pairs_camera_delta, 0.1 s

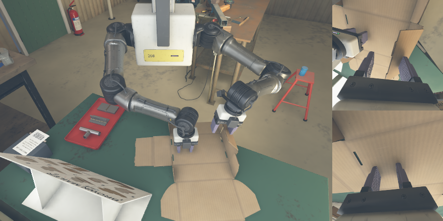R 78 158 912, 1 72 70, 100 -5 3, 40. L 220 70 839, -20 71 67, 98 11 18, 62. Base. Camera 1605, -1 -72 -70

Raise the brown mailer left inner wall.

R: position x=+0 y=+6 z=+7 grip=-1 | L: position x=+0 y=-25 z=-25 rotation rx=+0.3 ry=+2.8 rz=-2.9 grip=+1 | base forward=+0 left=+0 turn_left=+0.0
